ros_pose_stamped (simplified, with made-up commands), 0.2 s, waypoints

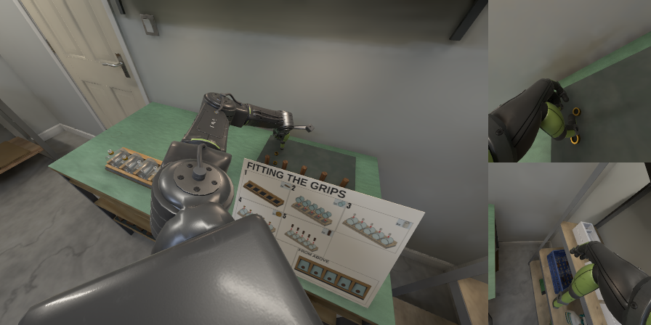R 506 -189 505, 0 0 -100, 100 0 0, 96, tips 15 -12 123, 21 106 124, 4 106 125, -13 107 122, -28 104 102. L 505 620 37, 1 0 -100, -58 -81 0, 17, tips 17 -25 106, 17 -69 108, 6 -43 74, -10 -40 66, -21 -40 59. Base. Head 66 46. Camera 56 75 615, 28 63 -72, 91 -41 0
right_pose: {position: {x: 0.5064, y: -0.1891, z: 0.5048}, orientation: {x: -0.707, y: -0.707, z: 0.001, w: 0.001}}
right_gripper: {position: 0.0960}
right_thumb: {thumb_x: 0.0149, thumb_y: -0.0120, thumb_z: 0.1231}
right_index: {index_x: 0.0211, index_y: 0.1057, index_z: 0.1242}
right_middle: {middle_x: 0.0039, middle_y: 0.1063, middle_z: 0.1253}
right_ring: {ring_x: -0.0125, ring_y: 0.1067, ring_z: 0.1216}
right_little: {little_x: -0.0281, little_y: 0.1044, little_z: 0.1022}
left_pose: {position: {x: 0.5047, y: 0.6200, z: 0.0372}, orientation: {x: -0.952, y: 0.305, z: -0.003, w: 0.001}}
left_gripper: {position: 0.0169}
left_thumb: {thumb_x: 0.0169, thumb_y: -0.0246, thumb_z: 0.1065}
left_index: {index_x: 0.0173, index_y: -0.0695, index_z: 0.1076}
left_middle: {middle_x: 0.0064, middle_y: -0.0434, middle_z: 0.0741}
left_ring: {ring_x: -0.0100, ring_y: -0.0399, ring_z: 0.0660}
left_little: {little_x: -0.0212, little_y: -0.0395, little_z: 0.0591}
base: {forward: 0.0000, left: 0.0000, turn_left: 0.000}
head: {pan: 1.152, tilt: 0.804}

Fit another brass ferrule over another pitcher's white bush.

right_pose: {position: {x: 0.5061, y: -0.1890, z: 0.5050}, orientation: {x: -0.707, y: -0.707, z: 0.001, w: 0.000}}
left_pose: {position: {x: 0.5031, y: 0.6199, z: 0.0374}, orientation: {x: -0.952, y: 0.305, z: -0.003, w: 0.001}}
left_gripper: {position: 0.0170}
left_thumb: {thumb_x: 0.0169, thumb_y: -0.0247, thumb_z: 0.1065}
left_index: {index_x: 0.0170, index_y: -0.0703, index_z: 0.1075}
left_middle: {middle_x: 0.0064, middle_y: -0.0435, middle_z: 0.0742}
left_ring: {ring_x: -0.0101, ring_y: -0.0402, ring_z: 0.0655}
left_little: {little_x: -0.0216, little_y: -0.0396, little_z: 0.0586}
base: {forward: 0.0001, left: 0.0000, turn_left: 0.000}
head: {pan: 1.150, tilt: 0.803}
